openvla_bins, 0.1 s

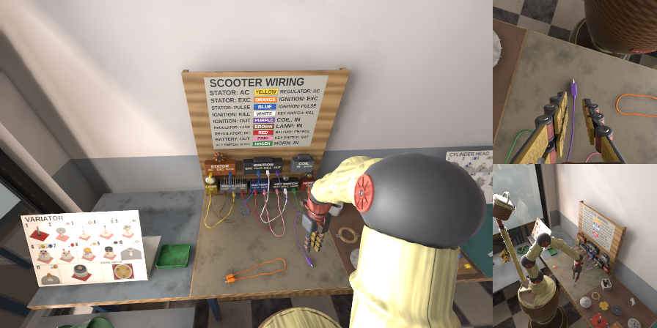R 264 331 772, 6 86 51, -92 24 -30, 23. Base. Camera 864, 0 -76 -65

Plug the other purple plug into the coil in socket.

129 136 133 128 127 127 45 128 128 128
